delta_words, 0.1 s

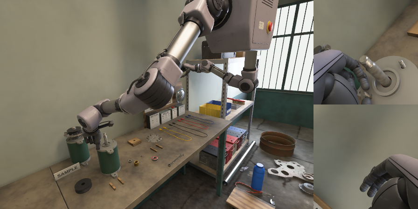R 181 128 1268, -68 65 35, -57 -76 30, 36, tips 15 22 124, 23 73 126, 5 73 125, -11 40 66, -27 38 59. L -315 404 662, 0 100 0, 45 0 -89, 4, tips 15 -33 109, 22 -60 110, 5 -44 74, -11 -40 66, -27 -38 59. Base. Camera 556, -2 29 96, 100 6 0

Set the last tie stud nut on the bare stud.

R tipaway 0 open 1t500500500i500500500r500500499l500500500 L up 3 open 1t500501500i500500500m500500500r500500500l500500500 B500500500
